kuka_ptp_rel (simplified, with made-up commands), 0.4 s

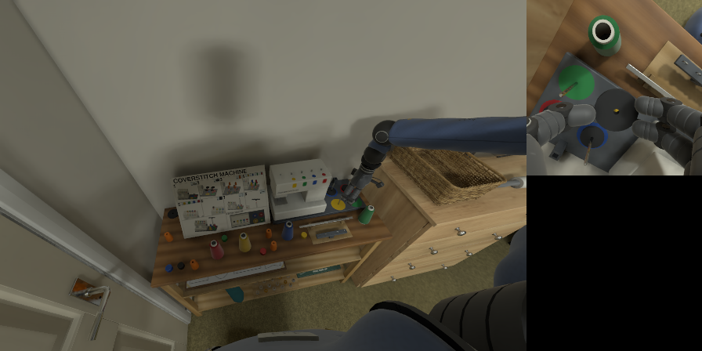R joints 95 71 -120 103 -64 -4 0, 627 -576 124, 0 2 -100, -51 86 1, 43, tips 0 -33 159, 15 32 160, -15 33 161. Torso joints 823. Base. Camera 134 -28 881, 69 -15 -71, -22 -98 -1

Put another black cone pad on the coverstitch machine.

PTP_REL {A1 -0.81, A2 -0.36, A3 -0.12, A4 -8.20, A5 1.00, A6 3.31, A7 -5.73}
GRIP(28.2)
SET_torso({t1 1.3})
